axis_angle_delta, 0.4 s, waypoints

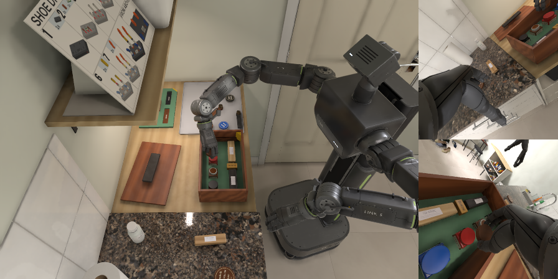R 601 -118 109, 10 2 -100, -11 99 1, 33, tips 13 16 104, 20 62 105, 5 62 105, -9 36 47, -18 35 43. L 469 284 190, 0 0 -100, -97 25 0, 81, tips 13 10 103, 18 -89 104, 3 -90 105, -11 -90 102, -24 -88 86. Base. Camera 780 581 1088, -15 -61 -78, -96 28 -3

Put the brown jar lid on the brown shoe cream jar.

right position: 0.9 6.5 -3.2; rotation: -0.01 -0.15 0.99 12.4; gripper: 1.9; thumb: 0.1 1.7 -0.4; index: -0.1 -0.8 -0.2; middle: 0.0 -0.9 -0.3; ring: 0.0 0.0 0.0; little: 0.0 0.0 0.0
left position: 0.0 0.1 0.0; rotation: -0.92 -0.36 -0.18 0.1
base: 0.0 0.0 0.0
